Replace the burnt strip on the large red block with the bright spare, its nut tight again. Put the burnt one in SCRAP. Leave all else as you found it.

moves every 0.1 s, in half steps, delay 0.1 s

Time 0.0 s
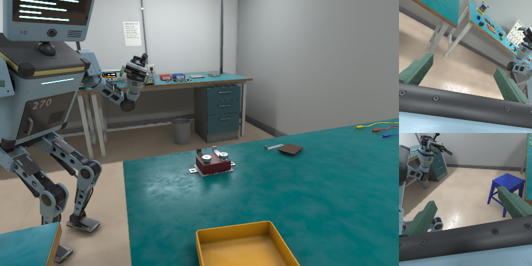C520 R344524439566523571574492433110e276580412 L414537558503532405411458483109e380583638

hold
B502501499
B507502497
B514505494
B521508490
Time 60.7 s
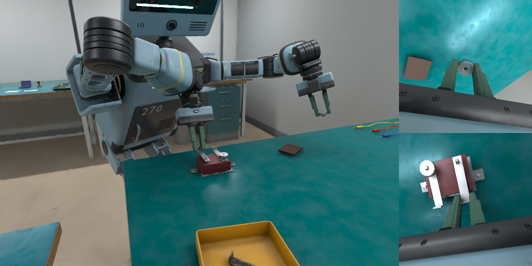C520 R498577422513590459406498466015e452500382 L605560448528593476581464455025e586525536

R500510500
hold
hold
hold
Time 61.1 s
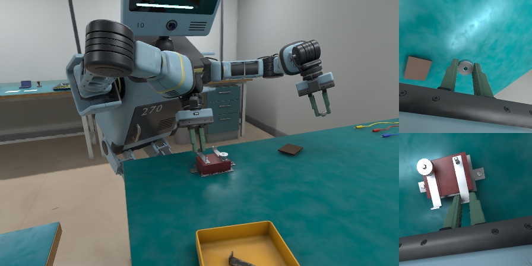C520 R498579422513590459406498466015e453502382 L605560448528593476581464455025e586525536

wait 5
R500500500500500500515 L482500492502502501500
R500498500 L460500482504506502500
R498484499 L437502473507508503500
R498468499 L421502466509510504500
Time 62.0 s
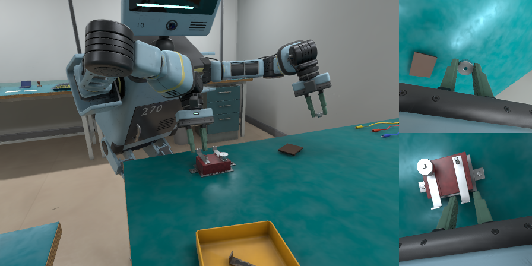C520 R498578422513590459406498466030e453501382 L599560445527594477580465452025e586525534

R500450500 L412502462509512504500
R496438494 L406502459508514506500
R485436471 L406504459510514507500e490490440
R471444443500498500500 L406504459510514507500e486490434
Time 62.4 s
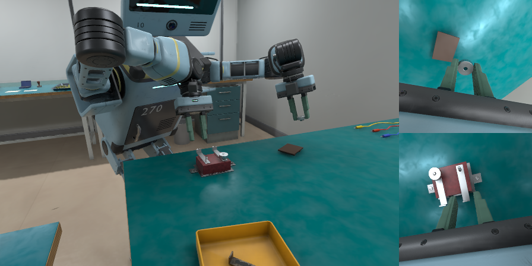C520 R497567420513590459406498466030e449496382 L580560437521596481577472442025e584524523

R463456426502496501500 L406502459508514506500e482494433
R460468420502496501500e397524457 L406502459508514506500e476494432
R459472417500496500500e397534461 L406502459508514506500e473492430
R459474417500496500500 L406504459508512506500
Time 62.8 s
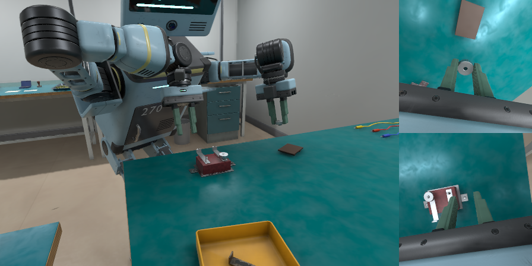C520 R489557404514591460407498464030e428496374 L559561429515598486571480433025e580522508

R459472417500496500500 L406502461507512508500
R458472419500496500500 L407502462507514508500
R458472419501496498500 L408504460507514508500
R459472417501494498500 L408504460507514508500
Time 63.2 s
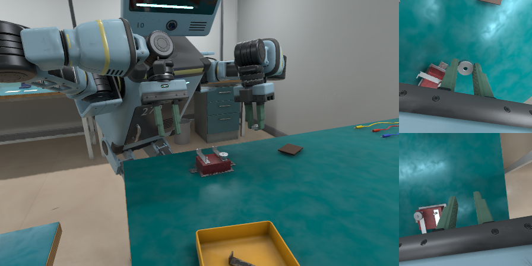C520 R480551386516591461408499461030e406502370 L538562420509599491565488425025e573522492

R459472417e426534503 L406502459507514508500e448482436
R461472418498496499500 L406502459506514507500e445472442
R461476423498496499500 L407504462506512507500e441484442
R464476431500496500500 L413510464506510507500e441498447
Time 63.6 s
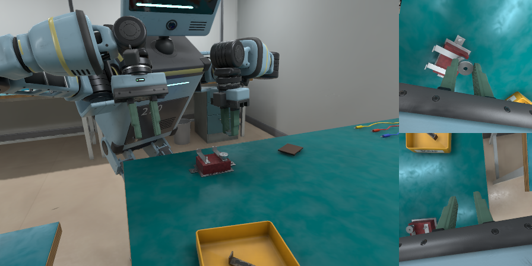C520 R471545368518591462410500457030e389509371 L518562412503600496557495418025e561519478

R472480445 L426524468506506507500e447512453
R482488463500498500500 L445540475504500506500
R491494481 L469544486501494503500
L489536495499492502500
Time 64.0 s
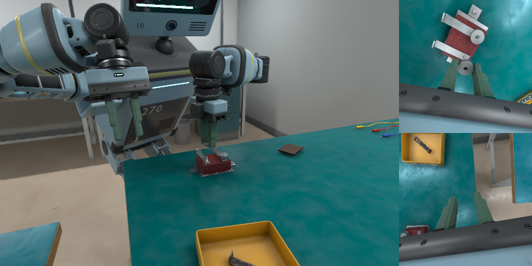C520 R466541357519591463410500456030e381511373 L503569406498600500555501416025e550521468

L498522499
L502508501
R500500500
hold
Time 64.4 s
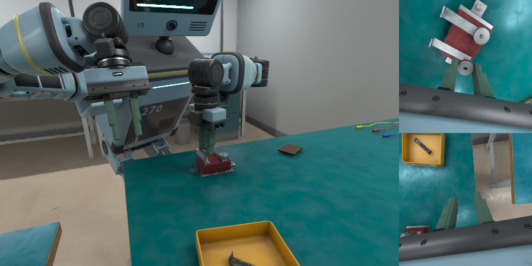C520 R466541357519591462410500456030e380511373 L502572406497600500557501418025e549524467

L500500500501500498500
L500504500
L500508500
L500510500
L500510500
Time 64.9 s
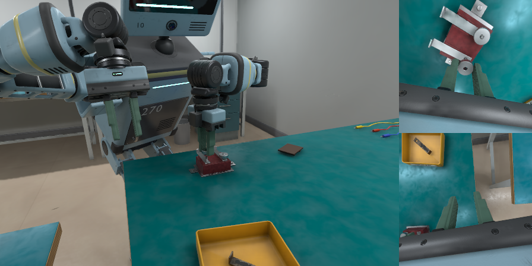C520 R466541357519591462410500456030e380511373 L502573406498600500557501418025e549524467

L500510500
L500510500
L500510500
L500508500
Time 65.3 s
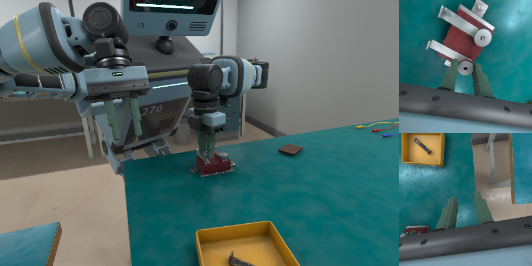C520 R466541357519591462410500456030e380511373 L502576406498600500557501418025e549525467

L500508500
L500508500
L500508500
hold
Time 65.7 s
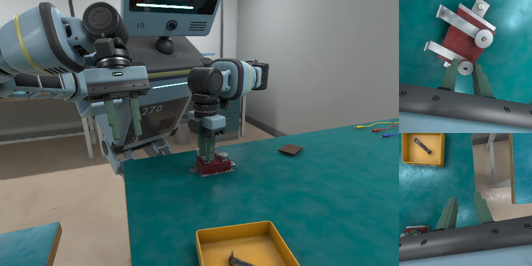C520 R466541357519591462410500456030e380511373 L502578406498600500557501418025e549526467

L500500500
hold
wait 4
L499500502501546498500
L499500502501592498500
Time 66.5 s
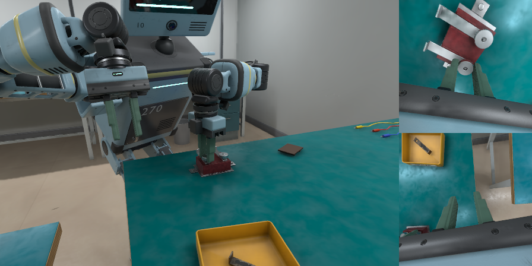C520 R466541357519591462410500456030e380511373 L502578405498600500554501416025e549527467

L499500502501608498500
L499500502500610500500
L499500502501612498500
L499500502501612498500
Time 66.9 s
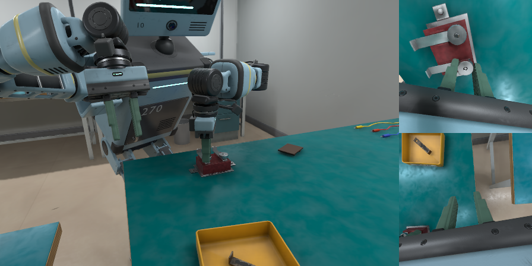C520 R466541357519591462410500456030e380511373 L502578405498600500476500403025e549527467

L499500502502612501500
L499500502503610499500
L499500502501610498500
L499500502503610499500
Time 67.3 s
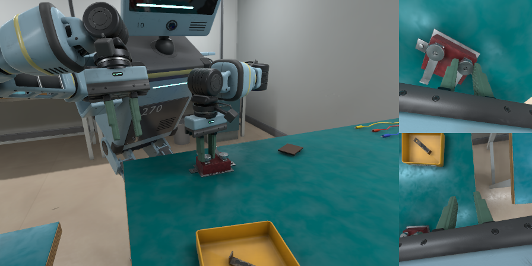C520 R466541357519591462410500456030e380511373 L502578405498600500412498453025e549527467

L499500502503610499500
L499500502501610498500
L499500502501610498500
L499500502501610498500
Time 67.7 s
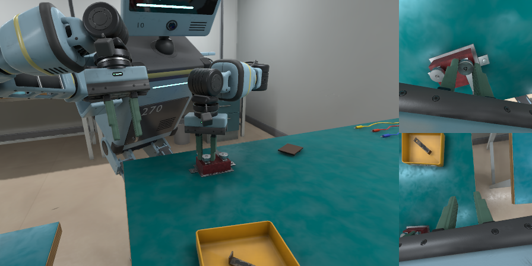C520 R466541357519591462410500456030e380511373 L502578405498600500406498534025e549527467

L499500502501610498500
L499500502501610498500
L499500502501610498500
L499500502501610498500
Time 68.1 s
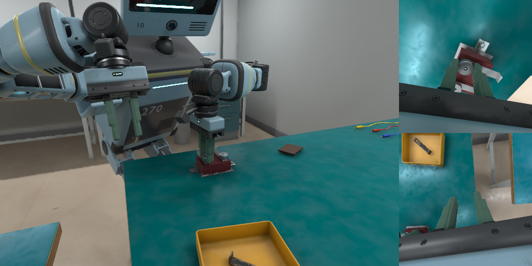C520 R466541357519591462410500456030e380511373 L502578405497600500462499592025e549527467

L499500502501610498500
L499500502501610498500
L500500500501610498500
L500500500501610498500
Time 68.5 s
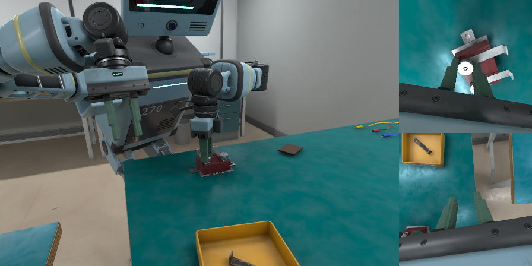C520 R466541357519591462410500456030e380511373 L502578405498600500543501590025e549527467

L500500500500610500500
L500500500500610500500
L500500500501610498500
L500500500501608498500
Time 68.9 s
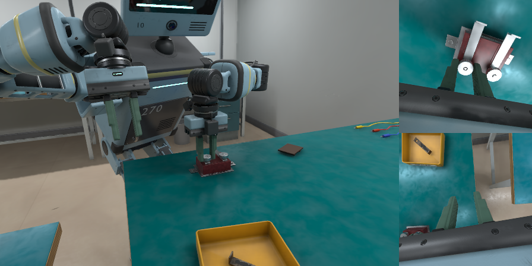C520 R466541357519591462410500456030e380511373 L502578406498600500596502529025e549527467

L500500500501610498500
L500500500501602498500
L500500500501564498500
hold
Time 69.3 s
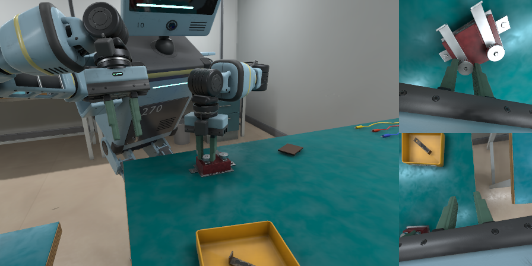C520 R466541357519591462410500456030e380511373 L502578406498600500589502455025e549527467

L500500500501504498500
hold
hold
L500500500501500498510
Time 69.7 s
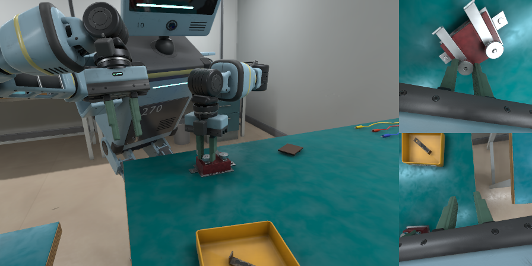C520 R466541357519591462410500456030e380511373 L502578406498600500587502451025e549527467

hold
hold
hold
L500500500500492500500
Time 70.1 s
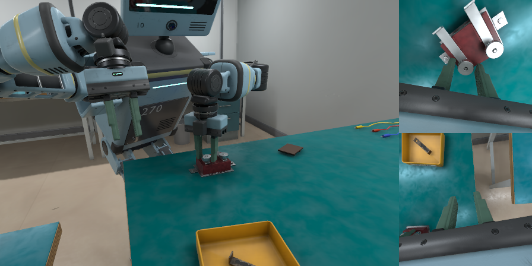C520 R466541357519591462410500456030e380511373 L502578406498600501587502451035e549527467

L500500500499454502500
L500500500499412502500
L500500500500394500500
L500500500500390500500
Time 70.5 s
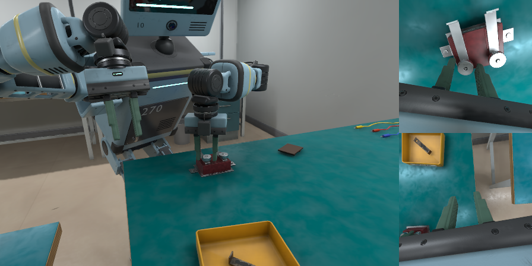C520 R466541357519591462410500456030e380511373 L502578406498600500600502494035e549527467

L500500500498390499500
L500500500498390499500
L499500502500390500500
L499500502499390502500
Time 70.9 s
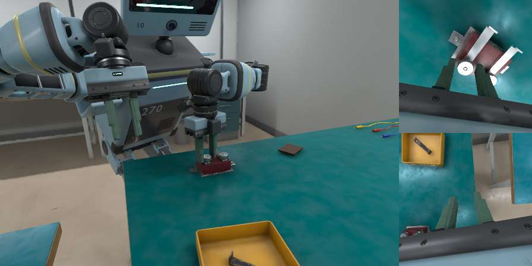C520 R466541357519591462410500456030e380511373 L502578406499600500572501570035e549527467

L500500500499390502500
L500498500500392500500
L500498500500390500500
L500500500500390500500e500492500
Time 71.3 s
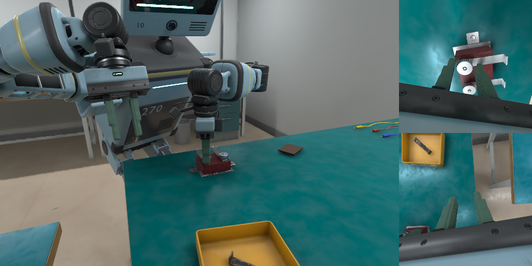C520 R466541357519591462410500456030e380511373 L502578406498600500497499600035e549528467

L500500500500390500500
L500500500498390499500
L500500500498392499500
L500500500500390500500
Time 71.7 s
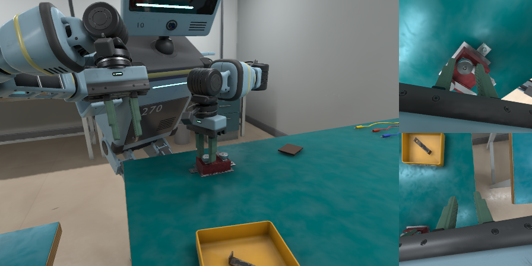C520 R466541357519591462410500456030e380511373 L502578406498600500424499565035e549527467

L500500500500390500500
L500500500500390500500
L500500500499390502500
L500500500497390501500
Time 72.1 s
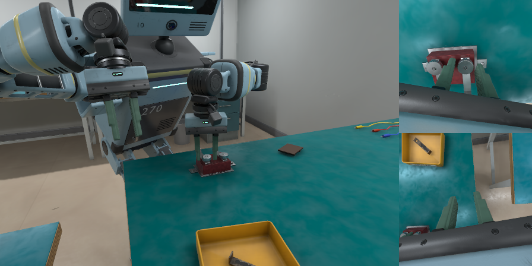C520 R466541357519591462410500456030e380511373 L502578406498600501401498487035e549527467

L500500500498390499500
L500500500500390500500
L500500500500390500500
L500500500500392500500
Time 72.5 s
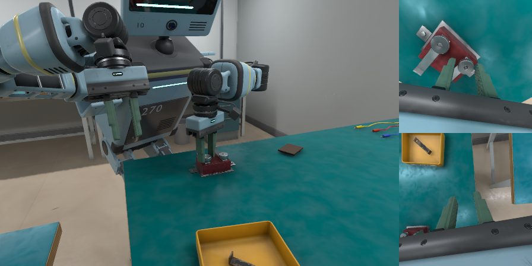C520 R466541357519591462410500456030e380511373 L502578406498600500443499418035e549527467

L500500500500390500500
L500500500500390500500e500494500
L500500500499390502500
L500498500499398502500
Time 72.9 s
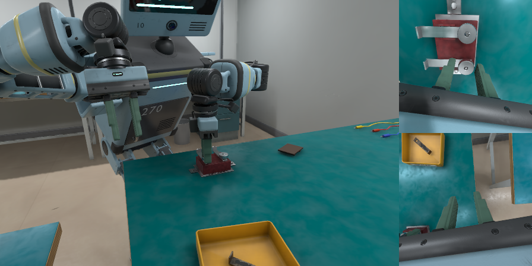C520 R466541357519591462410500456030e380511373 L502578406498600500522501402035e549527467

L499498502500438500500
L499500502500478500500
L500502500500496500500
L501500498500500500481
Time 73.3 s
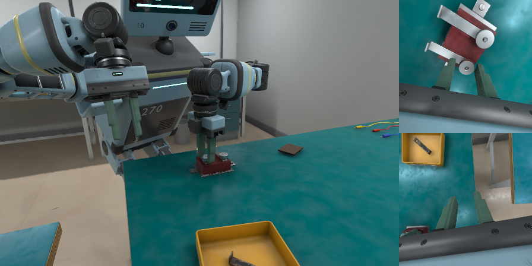C520 R466541357519591462410500456030e380512373 L502578406498600500557501418035e549527467

L500500500
hold
hold
L499500502500508500500
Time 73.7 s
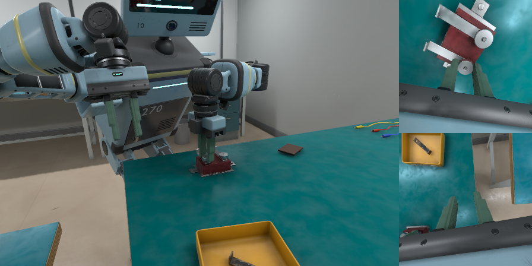C520 R466541357519591462410500456030e380512373 L502578405498600500557501418026e549527467

L499500502502546501500
L499500502503588499500
L499500502501608498500
L499500502501610498500
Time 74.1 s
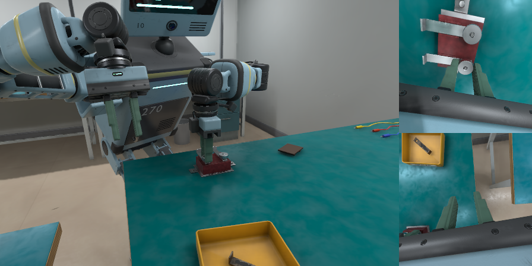C520 R466541357519591462410500456030e380512373 L502578405498600500517500401026e549527467

L498500504503610499500
L498500504503610499500
L498500504503610499500
L498500504503610499500
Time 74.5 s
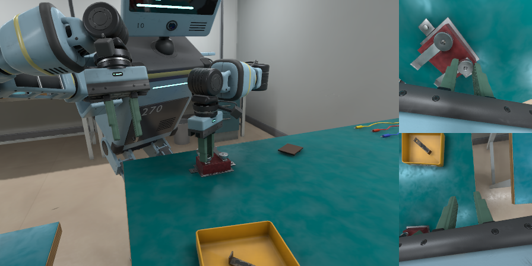C520 R466541357519591462410500456030e380512373 L502578405498600500438498421026e549527467

L499500502503610499500
L498500504501612498500
L498500504501610498500
L498500504501610498500
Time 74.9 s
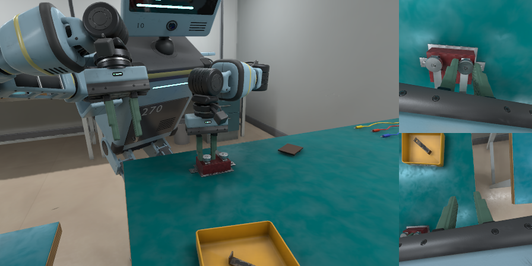C520 R466541357519591462410500456030e380512373 L502578405497600499400497493026e549527467

L499500502501610498500
L499500502502610496500
L499500502502610496500
L499500502501610498500
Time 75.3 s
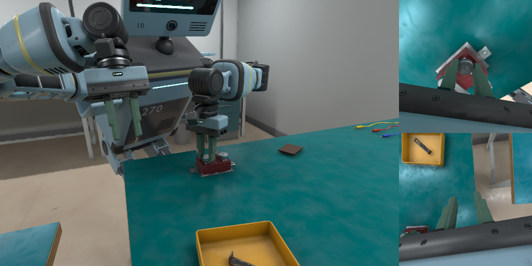C520 R466541357519591462410500456030e380512373 L502578405497600500428498569026e549527467

L499500502501610498500
L499500502501610498500
L499500502500610500500
L499500502500610500500
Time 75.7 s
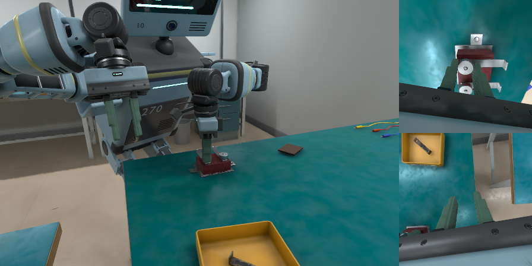C520 R466541357519591462410500456030e380512373 L502578405498600500502500600026e549527467

L499500502500610500500
L499500502500610500500
L499500502500610500500
L499500502501610498500
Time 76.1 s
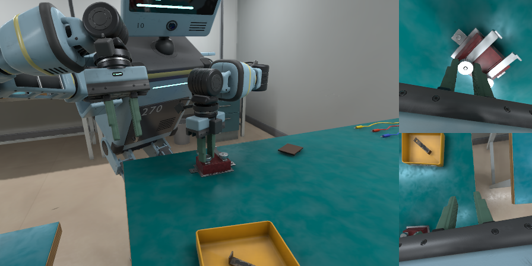C520 R466541357519591462410500456030e380512373 L502578405498600500576502565026e549527467

L499500502501610498500
L499500502501610498500
L499500502501610498500
L499500502501602498500
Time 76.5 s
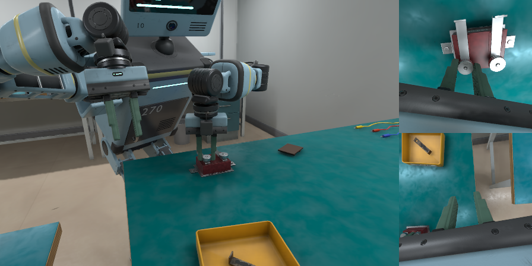C520 R466541357519591462410500456030e380512373 L502578405498600500599502488026e549527467

L499500502501564498500
hold
L499500502501504498500
hold
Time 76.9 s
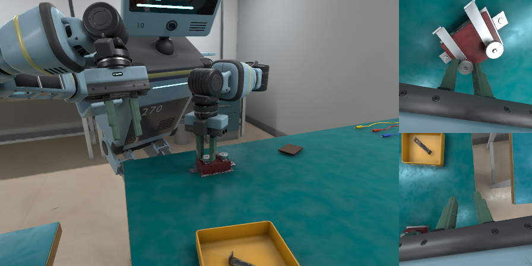C520 R466541357519591462410500456030e380512373 L502578405497600500587502451026e549527467

hold
L499500502501498498510
hold
L499500502
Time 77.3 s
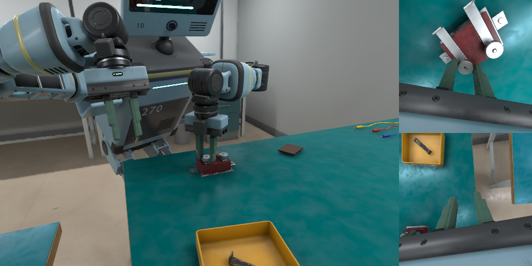C520 R466541357519591462410500456030e380512373 L502578406498600500587502451035e549527467

hold
L500500500500492500500
L500500500500454500500
L500500500500412500500
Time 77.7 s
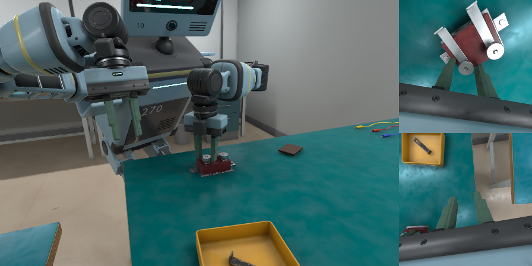C520 R466541357519591462410500456030e380512373 L502578406498600500590502457036e549527467

L500500500500394500500
L500500500498390499500
L500500500498390499500
L500500500499390502500
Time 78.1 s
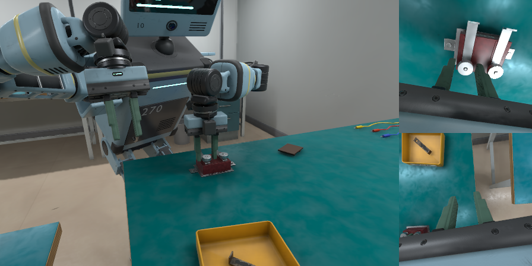C520 R466541357519591462410500456030e380512373 L502578406499600500594501535036e549527467

L500500500499390502500
L500500500500390500500
L500500500500390500500
L500500500500390500500e500494500
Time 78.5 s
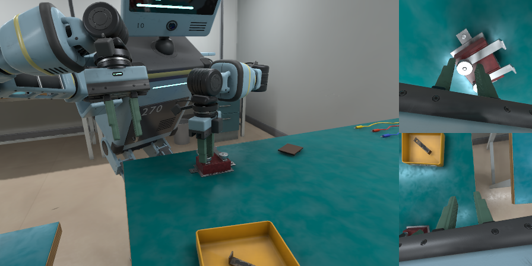C520 R466541357519591462410500456030e380512373 L502578406498600501537500593036e549528467

L500500500498390499500
L500500500498392499500
L500500500499390502500
L500500500499390502500
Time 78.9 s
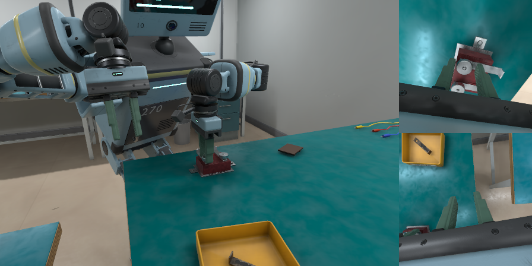C520 R466541357519591462410500456030e380511373 L502578406498600500457499590036e549527467

L500500500500390500500
L500500500500390500500
L500500500500390500500
L500500500500390500500
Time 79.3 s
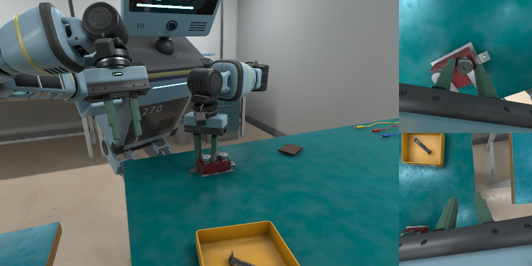C520 R466541357519591462410500456030e380512373 L502578406498600500404498528036e549527467

L500500500500390500500
L500500500500390500500
L500500500498390499500
L500500500498390499500e500492500
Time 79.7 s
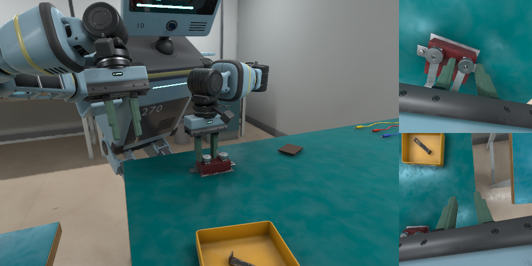C520 R466541357519591462410500456030e380512373 L502578406498600500415498448036e549528467

L500500500500392500500
L500500500500390500500
L500500500500390500500
L500500500500390500500
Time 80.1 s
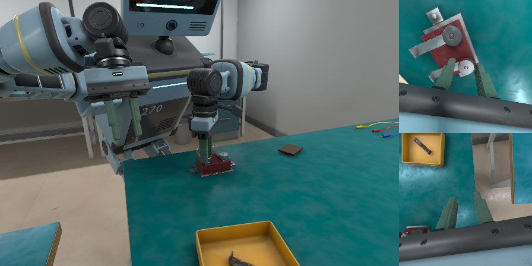C520 R466541357519591462410500456030e380511373 L502578406498600500481500402036e549527467

L500500500499390502500
L500500500499398502500
L502500501500438500500
L500500500500478500500
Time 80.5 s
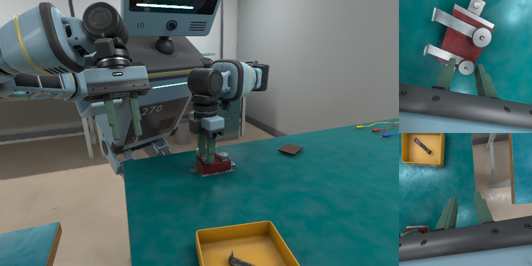C520 R466541357519591462410500456030e380511373 L502578406498600500554501416036e549527467

hold
L500500500500500500481
hold
hold
